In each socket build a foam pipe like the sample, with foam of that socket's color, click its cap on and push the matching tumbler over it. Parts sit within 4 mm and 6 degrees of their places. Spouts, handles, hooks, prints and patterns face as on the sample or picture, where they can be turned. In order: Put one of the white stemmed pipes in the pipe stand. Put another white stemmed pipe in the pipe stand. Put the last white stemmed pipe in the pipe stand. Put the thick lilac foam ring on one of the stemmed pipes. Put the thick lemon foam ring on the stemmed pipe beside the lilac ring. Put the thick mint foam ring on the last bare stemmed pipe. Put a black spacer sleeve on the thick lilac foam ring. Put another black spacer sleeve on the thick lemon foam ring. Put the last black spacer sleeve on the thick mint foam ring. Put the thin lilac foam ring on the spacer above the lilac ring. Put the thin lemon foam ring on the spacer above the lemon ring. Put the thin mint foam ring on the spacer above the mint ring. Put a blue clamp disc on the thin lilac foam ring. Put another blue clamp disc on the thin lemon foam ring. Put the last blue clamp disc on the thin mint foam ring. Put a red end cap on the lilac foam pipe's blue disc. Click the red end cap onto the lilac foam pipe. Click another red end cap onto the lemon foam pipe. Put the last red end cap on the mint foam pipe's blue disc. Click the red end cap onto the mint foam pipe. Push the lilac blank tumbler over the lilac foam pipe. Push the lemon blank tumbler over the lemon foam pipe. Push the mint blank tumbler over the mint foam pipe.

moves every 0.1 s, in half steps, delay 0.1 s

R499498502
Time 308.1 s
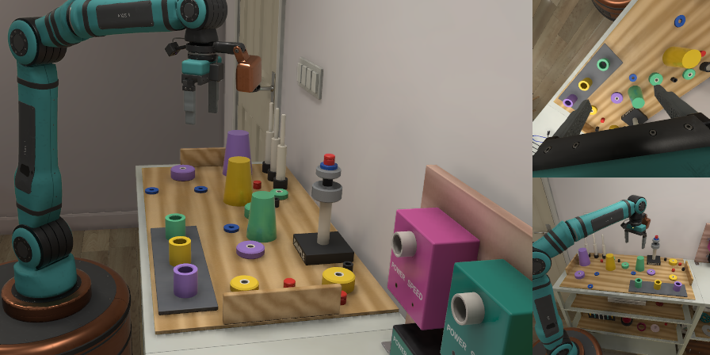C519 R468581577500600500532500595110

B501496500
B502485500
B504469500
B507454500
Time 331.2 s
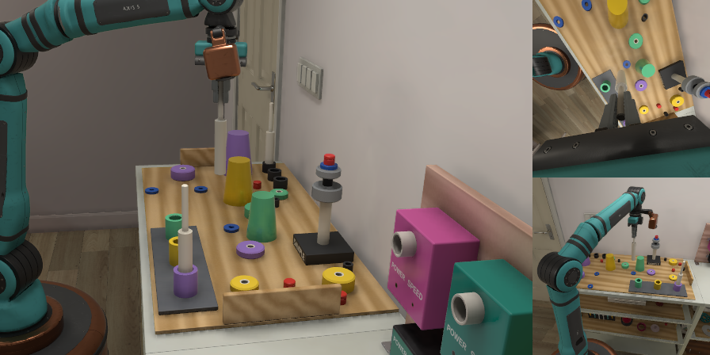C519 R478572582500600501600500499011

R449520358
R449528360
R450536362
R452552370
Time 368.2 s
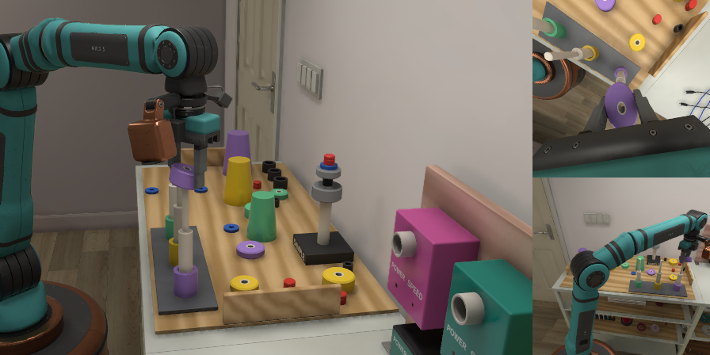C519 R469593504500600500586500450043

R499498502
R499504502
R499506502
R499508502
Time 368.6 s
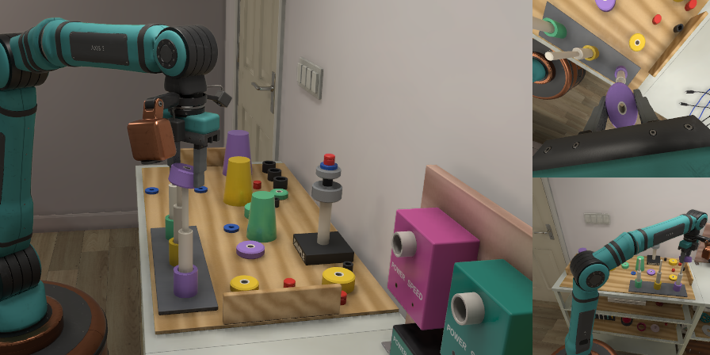C519 R469593504500600500586500450043

R499510502
R499516502
R501520502
hold
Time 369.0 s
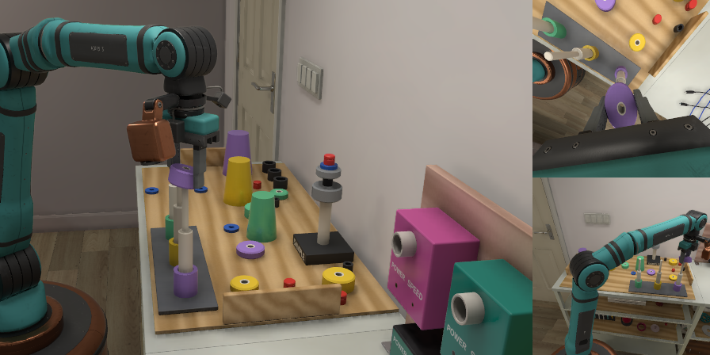C519 R469593504500600500586500450043

hold
hold
hold
R499514502
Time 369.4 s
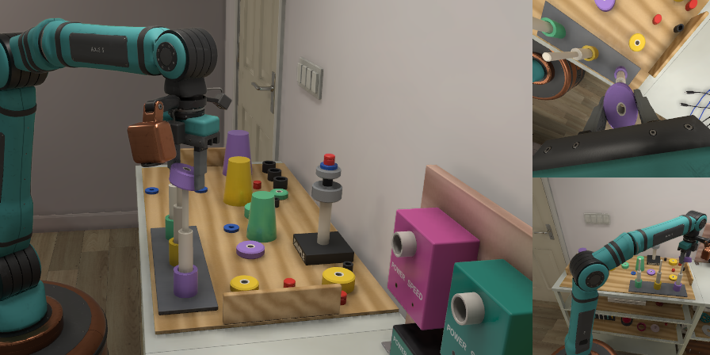C519 R469594504500600500586500450044

hold
hold
hold
hold
hold
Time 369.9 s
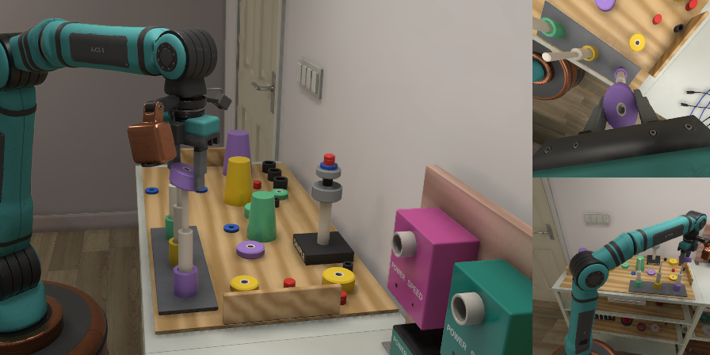C519 R469594504500600500586500450044

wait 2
R499498502
R497486505502500499500
R497482505507500496500
R498482507516500489500
R498486509527500484500
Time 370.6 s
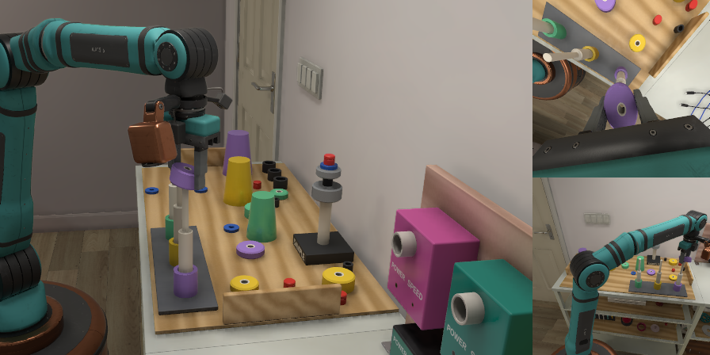C519 R469593504500600501586500450043

R500492508534500480500
R500494508532500481500
R498492507527500484500
R500492506516500489500
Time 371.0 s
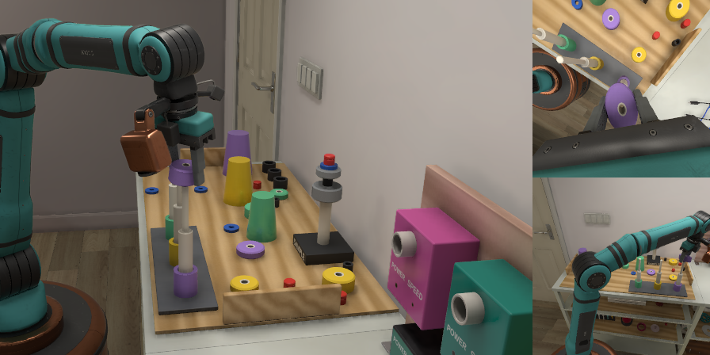C519 R469592505508599514586500450043

R499494504
hold
hold
hold
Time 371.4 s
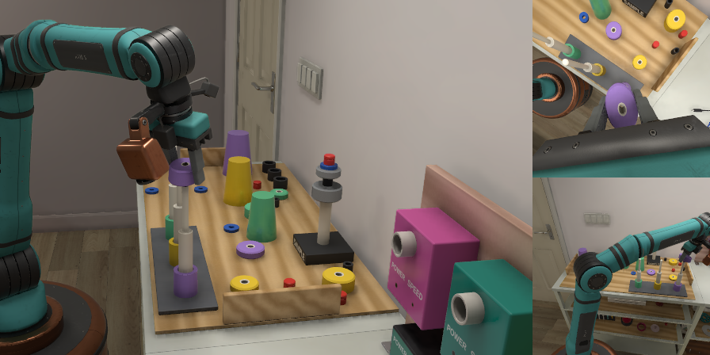C519 R469591506514596524586500450043

hold
R514486513500508500500
R534474526500516500500
R567470548500528500500
R593476566500536500500
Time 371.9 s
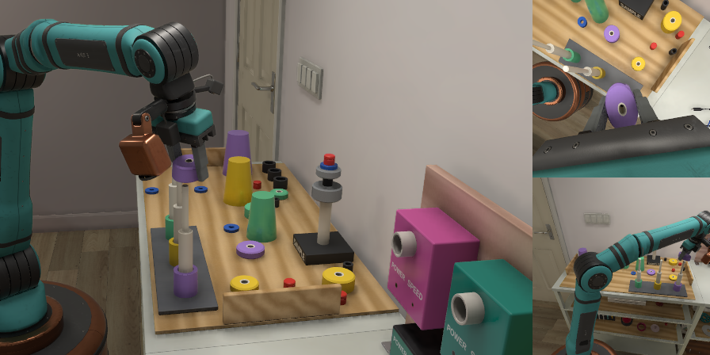C519 R472589508515596523584500445043

R610484578500542500500
R618492584500544500500
R620504583501546498500
R617522580501546498500
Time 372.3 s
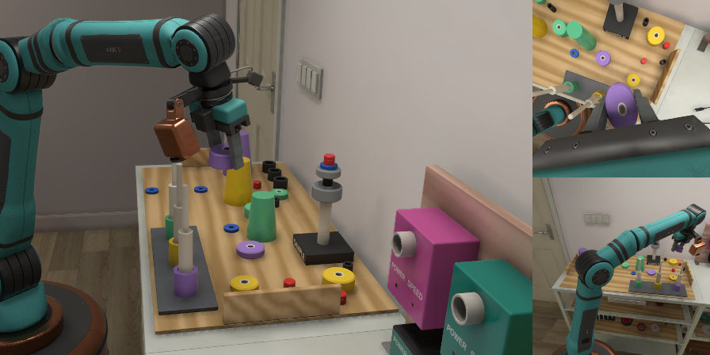C519 R487587518519596519571500430043

R607550572501546498500
R592576564499546498500
R575600554500546500500
R559618542500546500500
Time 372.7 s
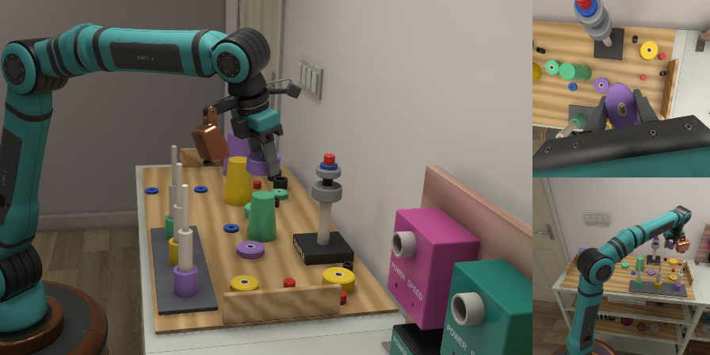C519 R507596530524596513548500412043

R545630529500544500500
R533636522499540498500
R523638516499530498500
R516640512
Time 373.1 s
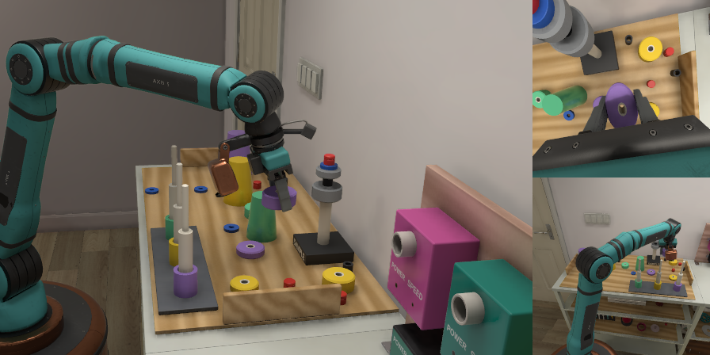C519 R515617535527596507525500403043

R509640510500508500500
R504636505
R501612504
R499584502
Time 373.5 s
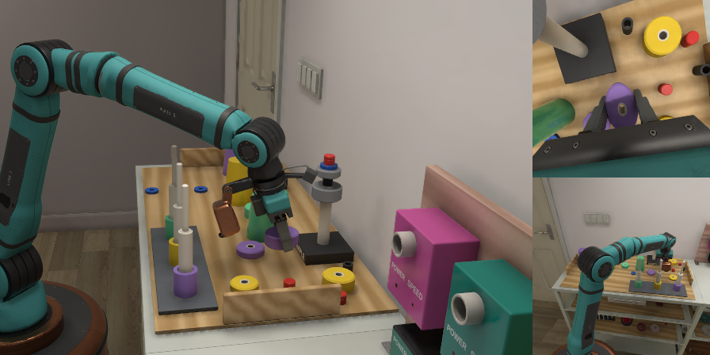C519 R517637537527596506520500402043

R499552502
R498530501
R498512501
R498504501500500500540
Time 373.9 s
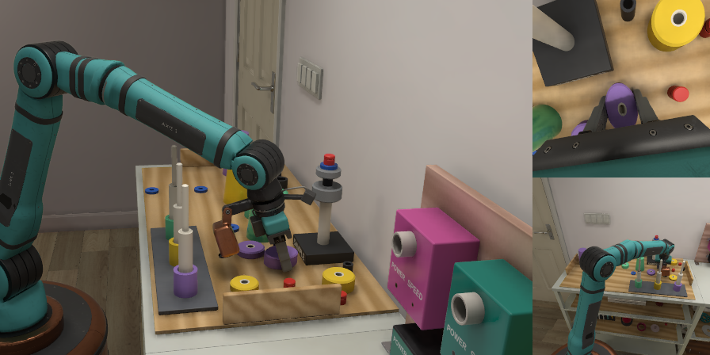C519 R517649537527596506520500402043

R498500501500500500540
R498498501500500500529
hold
hold
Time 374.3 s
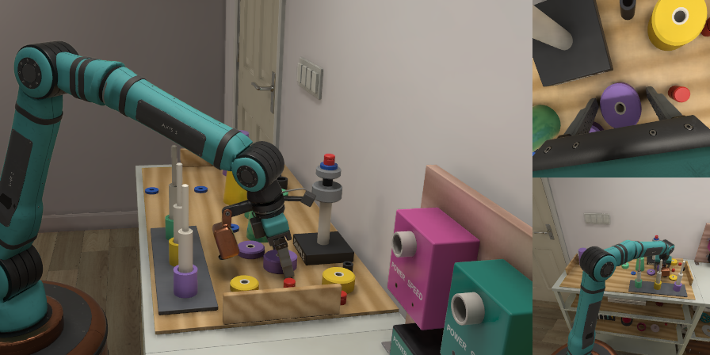C519 R517650537527596506520500402085

hold
hold
hold
hold
hold
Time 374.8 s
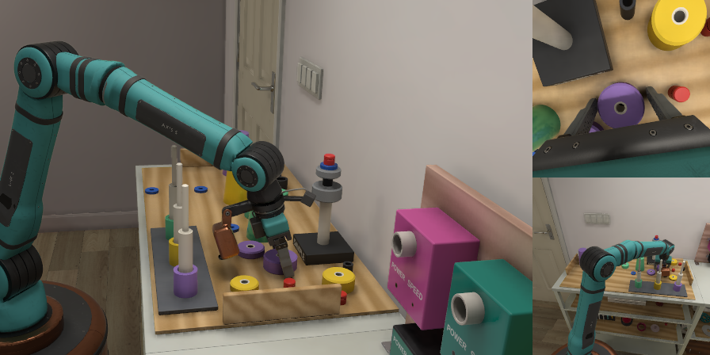C519 R517650537527596506520500402085

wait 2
R496496499496500509500
R494496500495500518500
R490496501492500531500
R488494501492500538500
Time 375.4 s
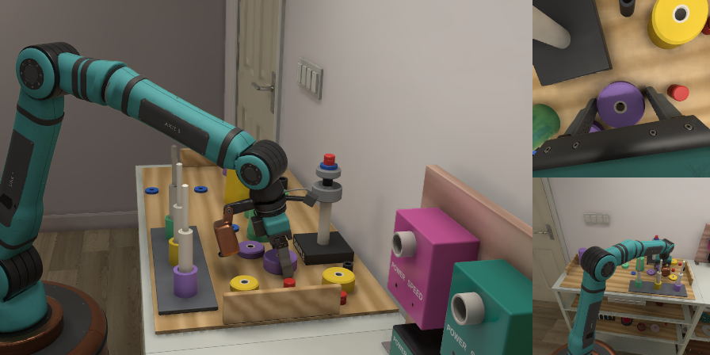C519 R516650537524597505520500402085

R486494502492500538500
R490494501494500531500
R492494500497500519500
hold
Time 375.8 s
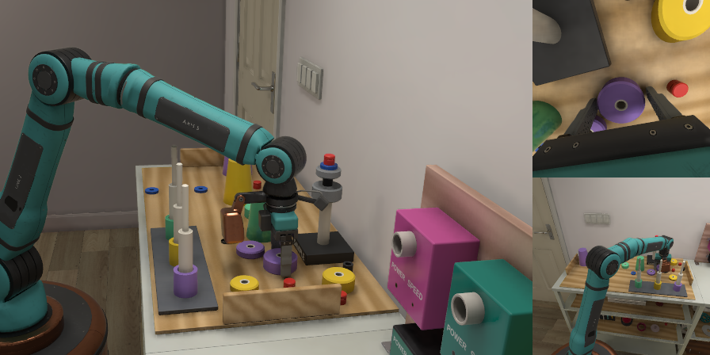C519 R514649537503600500520500402085

hold
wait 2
R498498501500500500497
R498498501500500500496
hold
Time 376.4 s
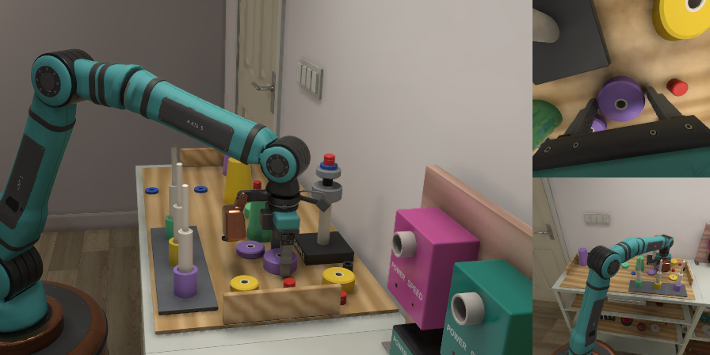C519 R514649537500600500520500402084

R499498502500500500497
hold
R499498502500500500497
hold
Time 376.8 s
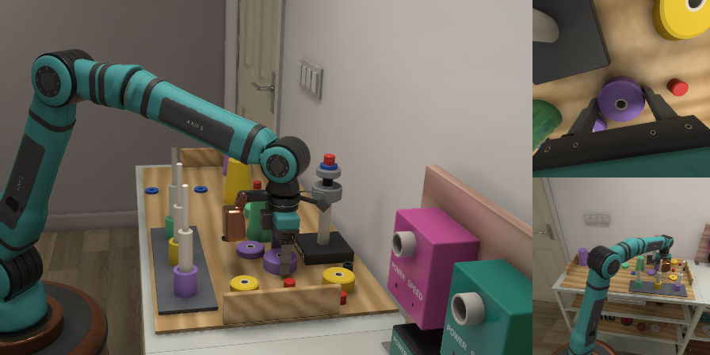C519 R514649537500600500520500402078

R500496500500500500497
hold
R498496501500500500497
R498498501
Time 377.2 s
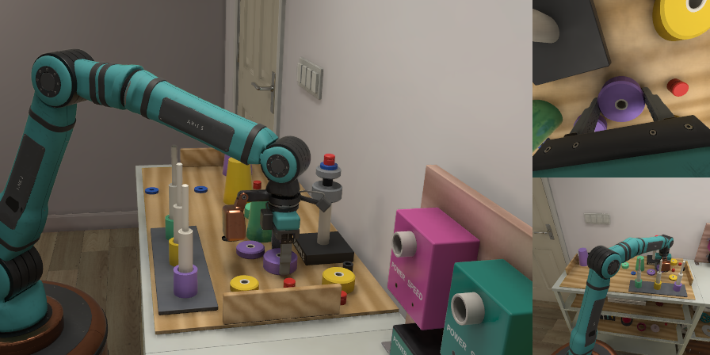C519 R514649537500600500520500402072

R498498501499500498497
hold
hold
R498498501500500500497
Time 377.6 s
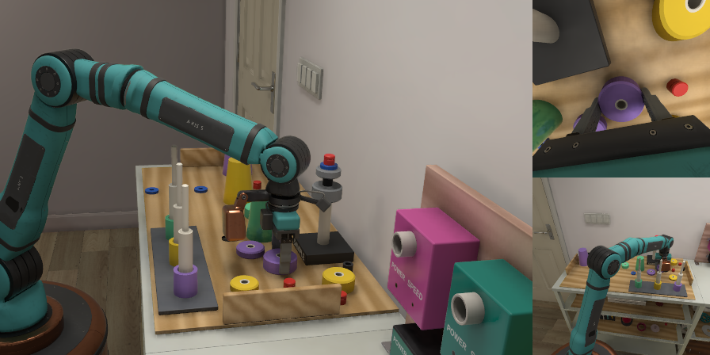C519 R514649537500600500520500402067

hold
hold
R498498501500500500497
hold
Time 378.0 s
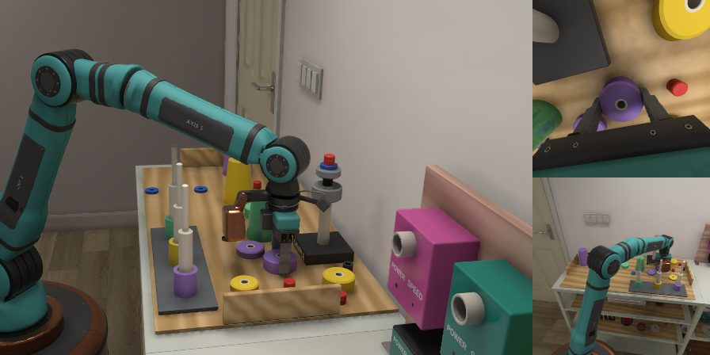C519 R514649536500600500520500402064

hold
R499482502500500500497
R499466502500500500496
R499454502500500500508
R498454501500500500508
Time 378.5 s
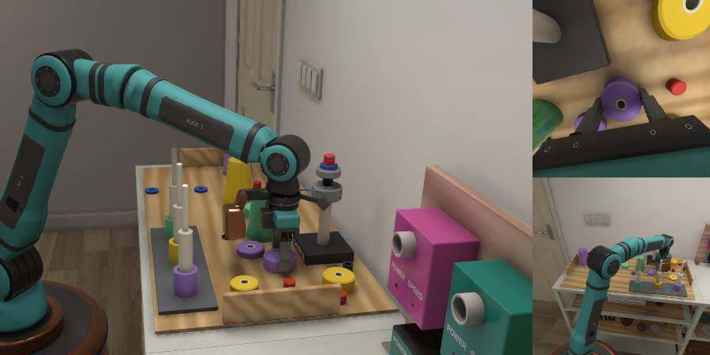C519 R514647537500600500520500402061

R498468501
hold
R499492502500500500508
hold
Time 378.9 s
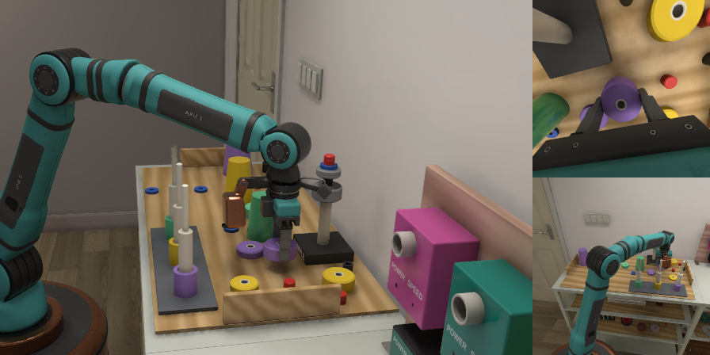C519 R514642537500600500520500402060

hold
R500498500500500500508
hold
hold
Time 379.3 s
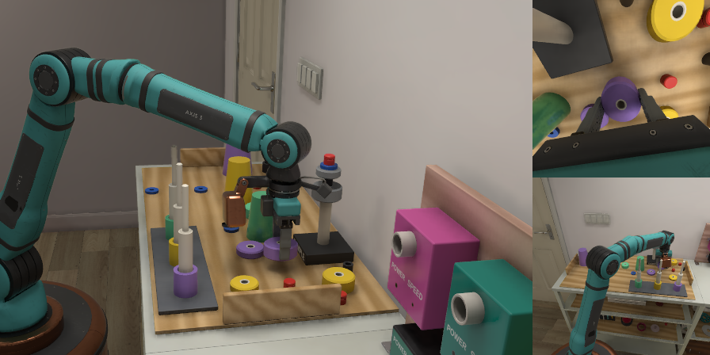C519 R514641537500600500520500402058

R498498501500500500508
R496492501500498500500
R496472499500492500500
R493444496499482498500
R480410489499470498500
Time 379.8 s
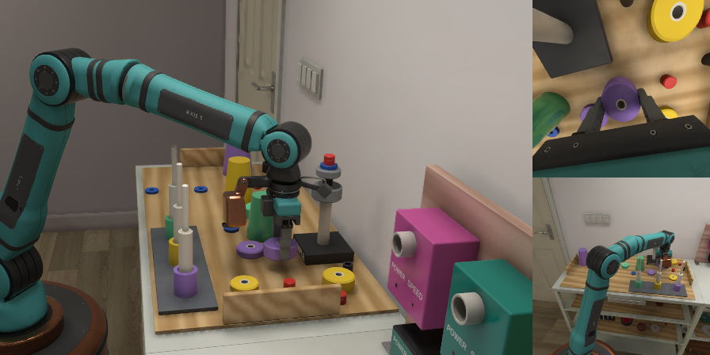C519 R514641537500600500521500402057

R468386480499460498508
R452376468498454501500
R441374458498452501500
R431380453500450500500
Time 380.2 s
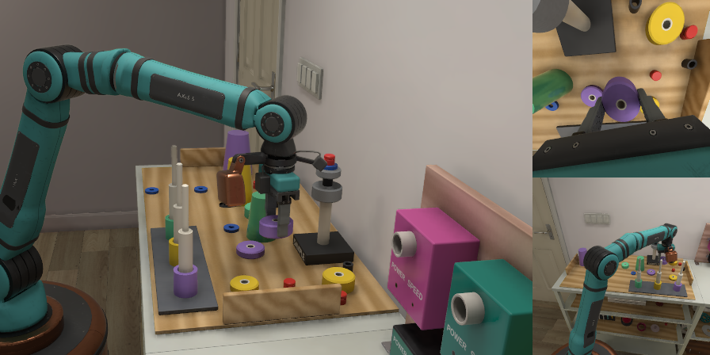C519 R510625534500600500540500408056

R424384450500450500500
R419388445500450500500
R418394444498450501508
R415398440498450501500
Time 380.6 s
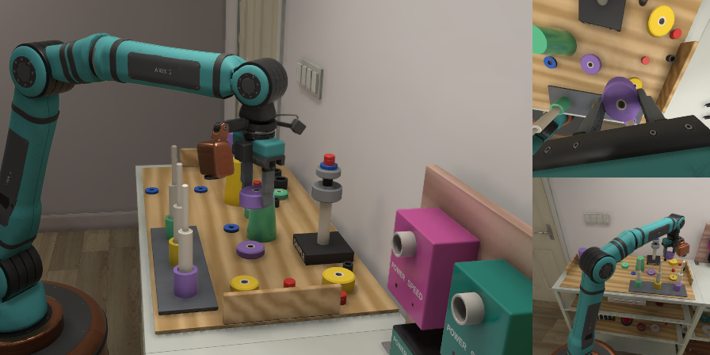C519 R500609527500600500561500421055

R413400439500452500500
R406406437500460500500
R403414435500470500500
R401442434498482501500
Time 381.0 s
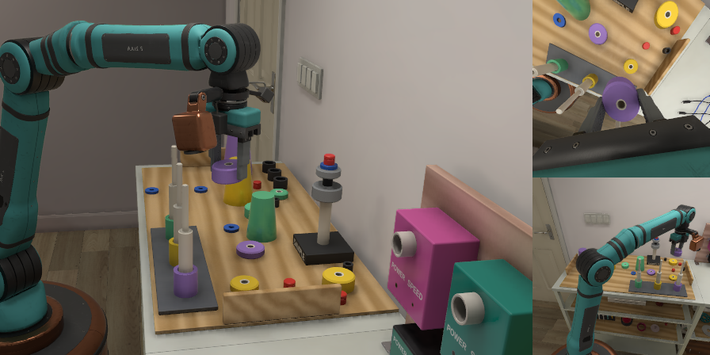C519 R485591515500600500582500443054

R406474437
R429514451
R457536472
R481534491
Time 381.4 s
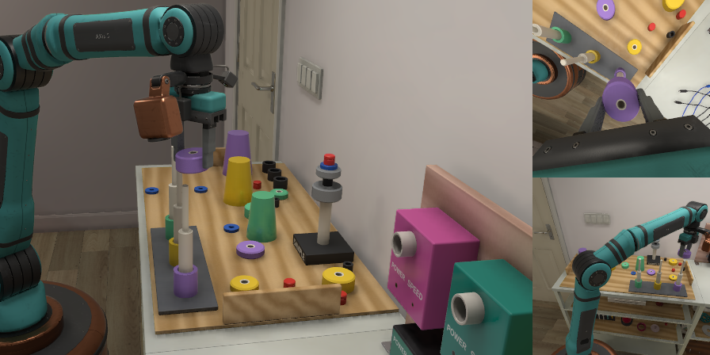C519 R472584506500600500586500449054

R494522500
R497506503500500500500
hold
hold
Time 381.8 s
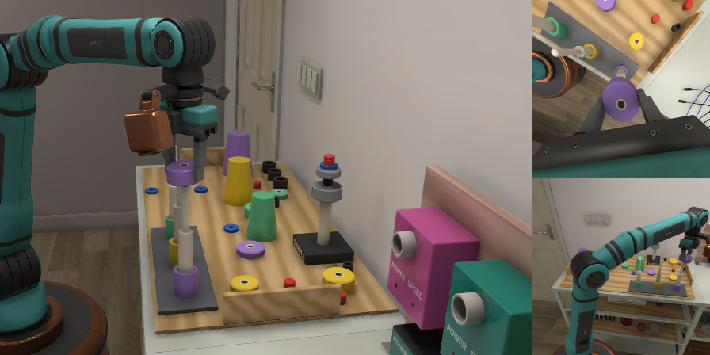C519 R468589503500600500586500449054

hold
hold
hold
R501496504
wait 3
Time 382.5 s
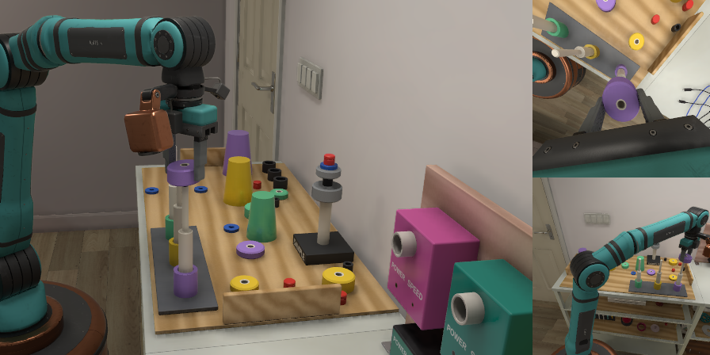C519 R468589504500600500586500449054

hold
R499504502
R499508502
R499512502
R499510502
hold
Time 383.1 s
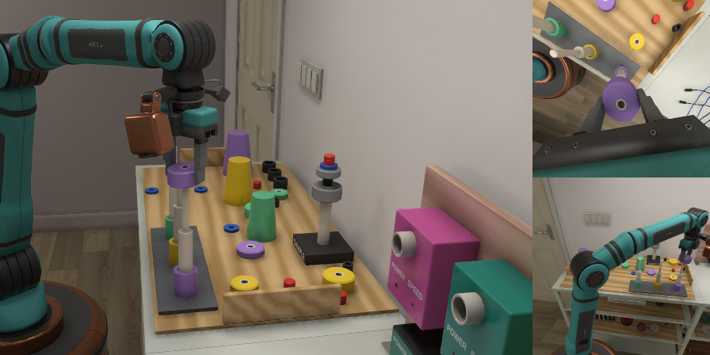C519 R468591504500600500586500449054

R499504502
R499504504
R497506505
R499508502
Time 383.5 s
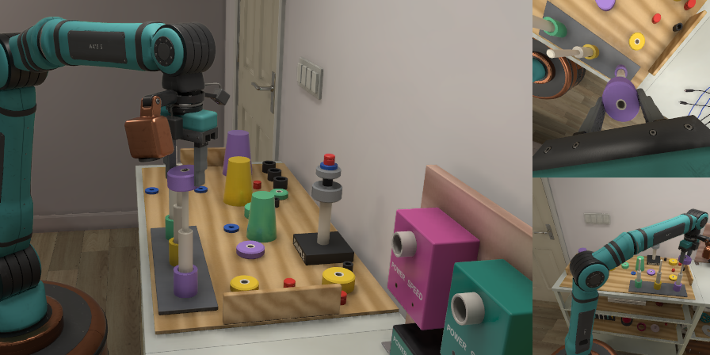C519 R468592504500600500586500449054

R499510502
R499510502500500500508
R499510502500500500508
R499500502500500500508
